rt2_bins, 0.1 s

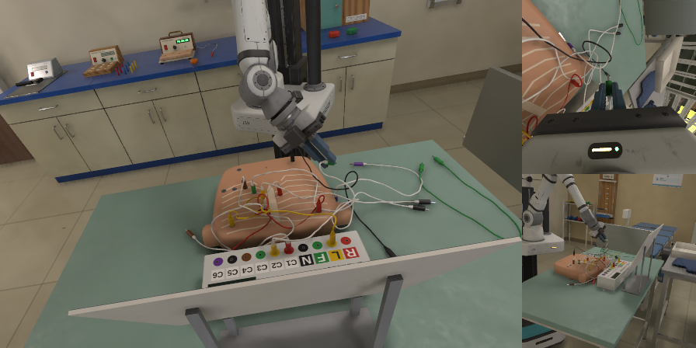R 476 349 980, -1 67 -74, -12 74 66, 11. Base. Camera 992 486 1374, -67 -41 -62, -42 90 -14

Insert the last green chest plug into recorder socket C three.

0 145 120 129 124 109 140 255 128 128 128
